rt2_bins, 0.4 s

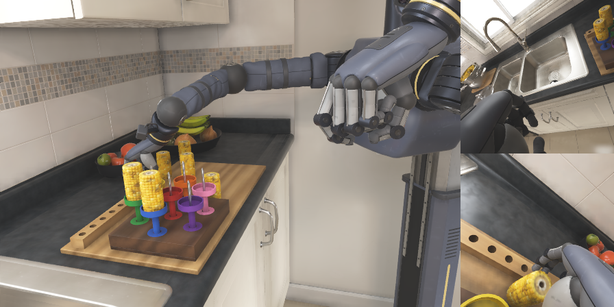R 693 -140 77, 0 0 -100, 79 -62 -1, 53, tips 14 13 124, 24 80 125, 6 80 125, -10 40 66, -22 39 60. L 440 441 307, 0 0 -100, -99 17 0, 6, tips 17 -32 106, 18 -63 108, 7 -43 74, -10 -40 66, -22 -39 60. Base. Camera 684 791 437, -23 -92 -31, -96 26 -6

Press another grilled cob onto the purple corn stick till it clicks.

0 128 128 128 128 128 128 151 128 134 128 128 121 128 128 122 128 128 128 128 128 128 128 128 128 128 128 128 128 238 128 128 128 128 128 128 128 128 128 128 128 128 128 128 128 128 128 128
